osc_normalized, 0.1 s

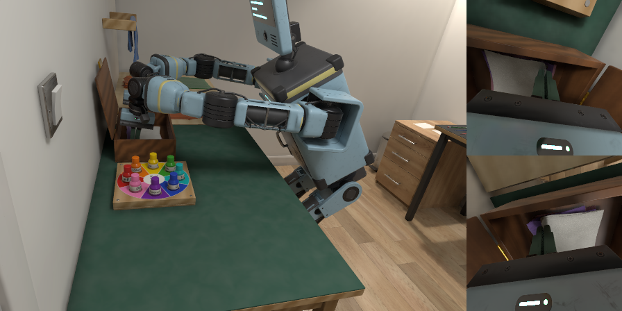R 695 -174 46, 15 1 -99, -98 -8 -15, 2. L 679 47 45, 16 2 -99, 99 7 16, 2. Base. Camera 573 1120 551, -21 -87 -44, -98 19 11

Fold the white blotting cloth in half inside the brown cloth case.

[0.000, 0.000, 0.000, 0.000, 0.000, 0.000, 0.94, 0.000, 0.000, 0.000, 0.000, 0.000, 0.000, 0.94, 0.000, 0.000, 0.000]
